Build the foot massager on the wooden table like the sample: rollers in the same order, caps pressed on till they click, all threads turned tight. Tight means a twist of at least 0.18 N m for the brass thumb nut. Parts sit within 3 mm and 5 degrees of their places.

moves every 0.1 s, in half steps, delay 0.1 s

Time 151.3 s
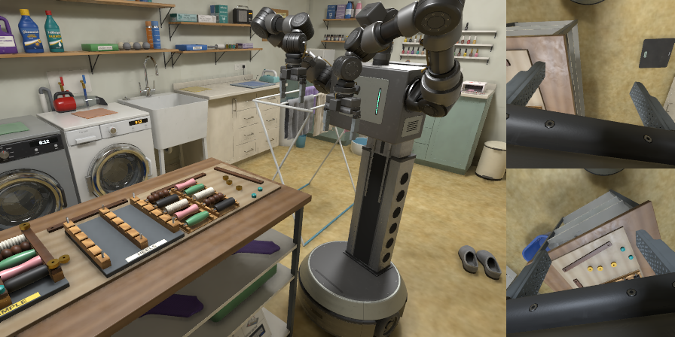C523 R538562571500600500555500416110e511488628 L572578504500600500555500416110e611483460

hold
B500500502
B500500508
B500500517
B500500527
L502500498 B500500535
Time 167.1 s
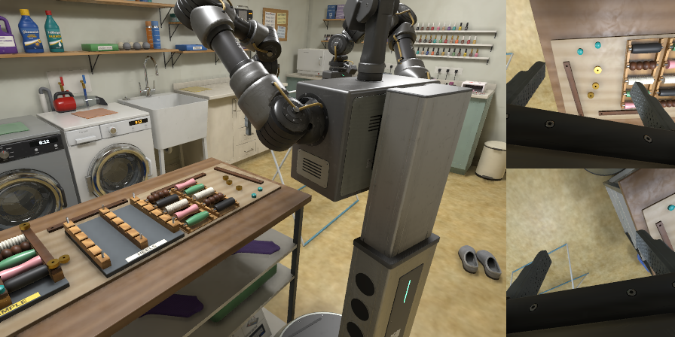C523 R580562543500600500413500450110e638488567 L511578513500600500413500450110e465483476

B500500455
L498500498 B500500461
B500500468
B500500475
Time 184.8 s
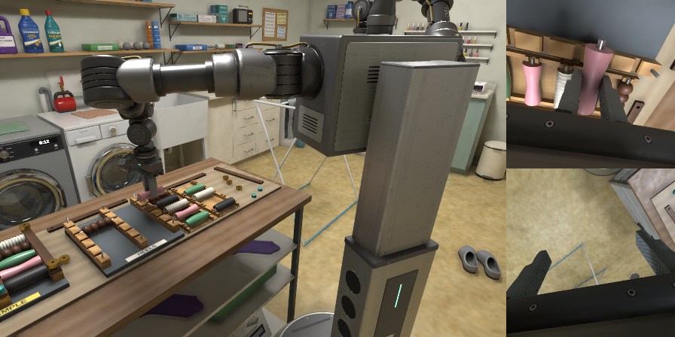C523 R593535542500600500407500464110e655461557 L414622469500600501425500566023e422524414

L461500394495500505500
L463500393493500506500
L461500394493500506500e531498432
L462506398493500506500e529502441
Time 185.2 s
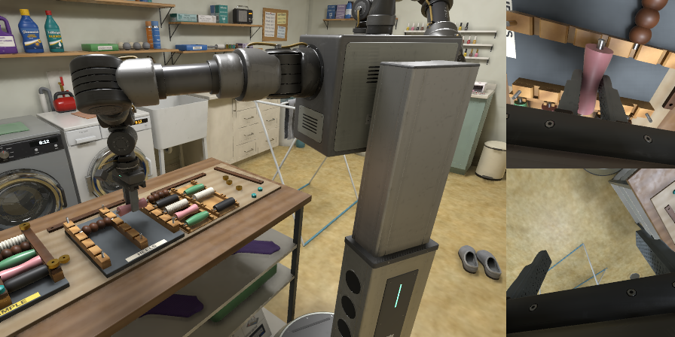C523 R593535542500600500407500464110e655461557 L406623448497600497425500566023e427523399

L466516407495500505500
L476526434497500505500
L485530458
L495520485
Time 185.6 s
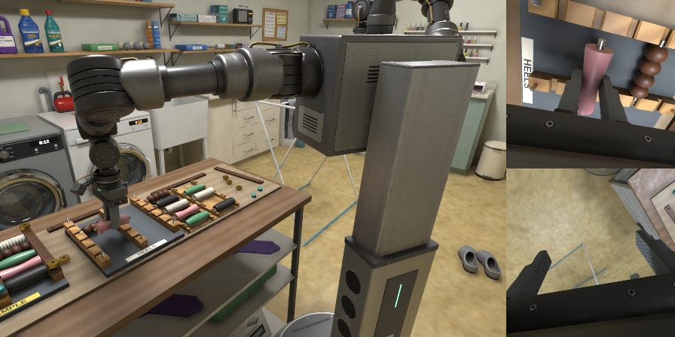C523 R593535541500600500407500464110e655461557 L400626432494600494425500566023e430523393

hold
hold
L500498500
hold
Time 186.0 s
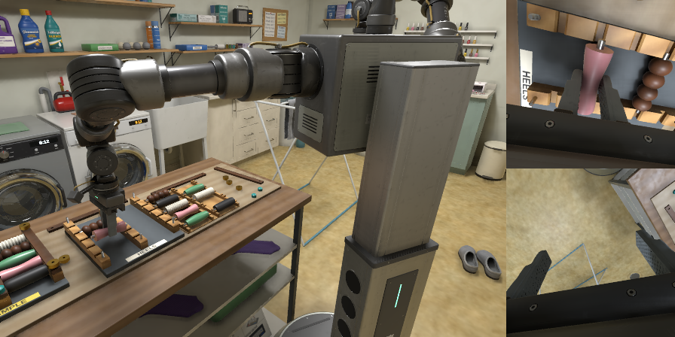C523 R593535542500600500407500464110e655461557 L400628430494600494425500566023e430523393

L500504500
L502516502
L502524502502500498500
L502526500509500492500
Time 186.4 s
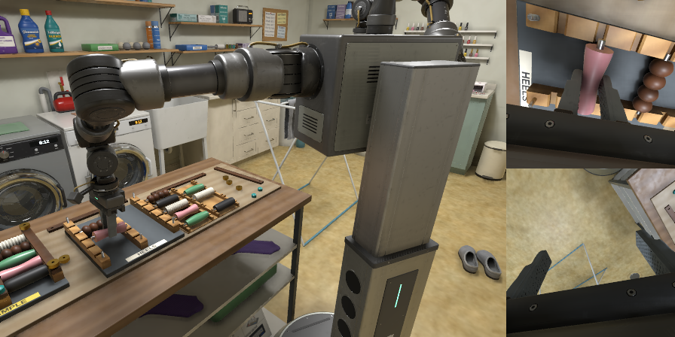C523 R593535542500600500407500464110e655461557 L400630430494600494425500566023e430523395

L500522498510500490500
L500516500509500492500
L500508500505500497512
L500502500
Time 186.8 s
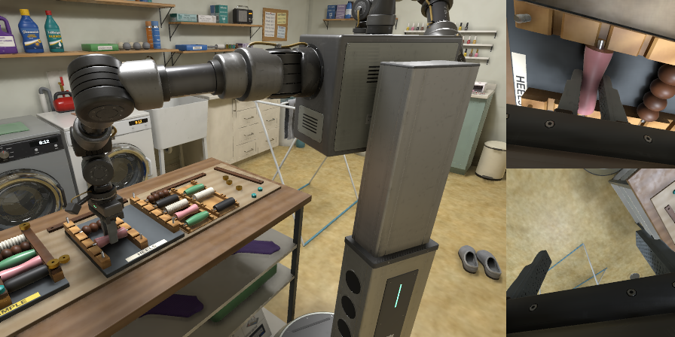C523 R593535542500600500407500464110e655461557 L400634430500600499425500566023e429524395

hold
hold
hold
hold
L500476500
